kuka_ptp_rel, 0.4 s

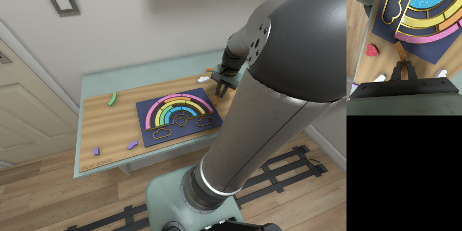R joints 44 2 12 121 -1 57 25, 357 -203 875, 0 -1 -100, 84 54 0, 16. Torso joints 333. Base. Head -17 55. Camera 1 129 1333, 55 -17 -82, -30 -96 0

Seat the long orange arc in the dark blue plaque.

PTP_REL {A1 -8.54, A2 -6.51, A3 6.89, A4 6.74, A5 2.28, A6 -0.35, A7 3.88}
GRIP(0.0)
